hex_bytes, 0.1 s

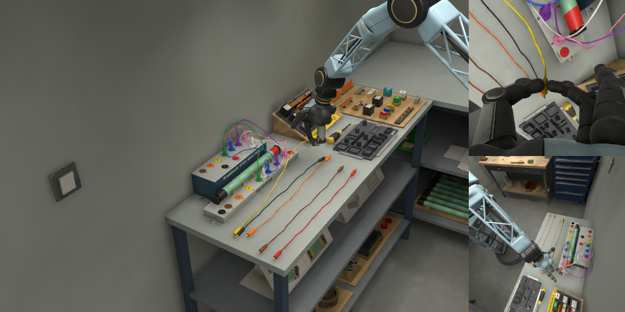R 228 987 1690, -21 97 14, -29 -20 93, 3, tips 0 -17 160, 30 97 176, 0 10 160, -30 102 174. Base. Camera 1099, -4 52 85, 100 7 0

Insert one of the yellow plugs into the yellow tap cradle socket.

8C97E77537818BE8FFFFF800800800800800800800800800800800800800800800
